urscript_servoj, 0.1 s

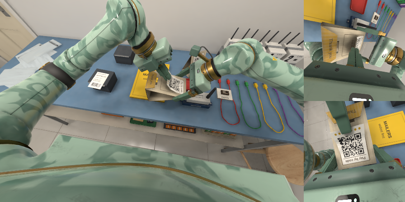R joints 73 44 -73 119 -111 72 -41, 408 -47 1005, 0 63 -78, 100 -1 -1, 103. L joints 66 25 -52 117 113 -107 113, 407 2 1062, 1 -56 -83, 1 -83 56, 0. Torso joints 344. Base. Camera 129 11 1363, 48 8 -87, 16 -99 0
servoj([1.2711, 0.7690, -1.2695, 2.0696, -1.9421, 1.2639, -0.7216]) # right
rq_move(15) # right
servoj([1.1448, 0.4409, -0.9019, 2.0363, 1.9809, -1.8730, 1.9781]) # left
rq_move(255) # left
set_torso([0.344])
set_base([0.000, 0.000, 0.0000])

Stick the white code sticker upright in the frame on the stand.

rq_move(21) # right
servoj([1.1288, 0.4493, -0.9002, 2.0389, 1.9715, -1.8682, 1.9636]) # left
